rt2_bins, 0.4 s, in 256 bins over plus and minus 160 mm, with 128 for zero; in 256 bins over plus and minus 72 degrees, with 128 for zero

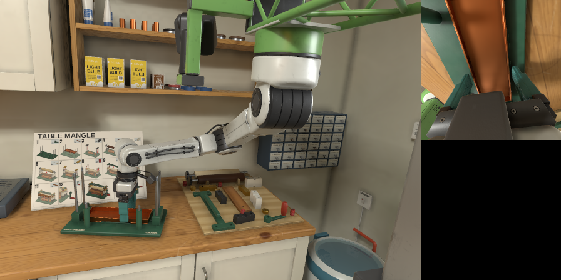R 678 352 943, 0 0 -100, 98 -22 0, 85. Base. Camera -210 300 1423, 94 -25 -23, -24 -97 6

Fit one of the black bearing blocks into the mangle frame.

0 132 117 183 126 128 123 26 128 128 128
